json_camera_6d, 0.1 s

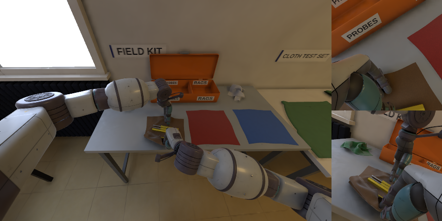R 8 176 641, -21 53 82, -1 -84 54, 0, tips 20 48 154, 31 64 155, 6 62 154. L 17 69 777, 7 96 29, 0 29 -96, 21, tips 21 -38 154, 30 -79 155, 6 -78 154. Base. Head 0 45. Camera 1447, 0 -71 -71
{"right": {"position": [0.008, 0.176, 0.641], "rotation": [-0.977, -0.109, -0.183, -0.008, -0.840, 0.543], "gripper": 0.000, "thumb": [0.020, 0.048, 0.154], "index": [0.031, 0.064, 0.155], "middle": [0.006, 0.062, 0.154]}, "left": {"position": [0.017, 0.069, 0.777], "rotation": [0.998, -0.061, -0.023, -0.005, 0.286, -0.958], "gripper": 0.021, "thumb": [0.021, -0.038, 0.154], "index": [0.030, -0.079, 0.155], "middle": [0.006, -0.078, 0.154]}, "base": [0.000, 0.000, 0.000], "head": [0.001, 0.786]}

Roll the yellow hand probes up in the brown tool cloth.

{"right": {"position": [0.009, 0.181, 0.639], "rotation": [-0.977, -0.109, -0.182, -0.008, -0.839, 0.544], "gripper": 0.000, "thumb": [0.023, 0.066, 0.148], "index": [0.029, 0.050, 0.151], "middle": [0.007, 0.058, 0.152]}, "left": {"position": [0.016, 0.070, 0.778], "rotation": [0.998, -0.062, -0.023, -0.005, 0.284, -0.959], "gripper": 0.022, "thumb": [0.021, -0.038, 0.154], "index": [0.030, -0.078, 0.154], "middle": [0.006, -0.081, 0.155]}, "base": [0.000, 0.000, 0.000], "head": [0.001, 0.786]}
